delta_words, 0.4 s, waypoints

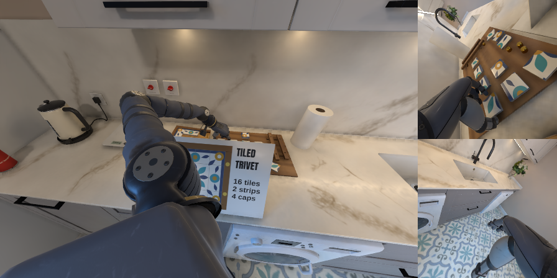R 521 322 -330, 0 100 0, 91 0 41, 96, tips 15 -12 123, 21 106 124, 4 106 125, -13 107 122, -28 104 102. L 75 574 600, 3 98 20, -99 0 15, 35, tips 15 -12 124, 15 -81 125, 7 -43 74, -10 -40 66, -21 -39 59. Base. Head 66 43. Camera 600, 0 68 73, 100 0 0

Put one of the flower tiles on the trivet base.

L right 1 down 4 away 1 tipaway 0 close 4t500496500i500505500m500500500r500500500l500500500
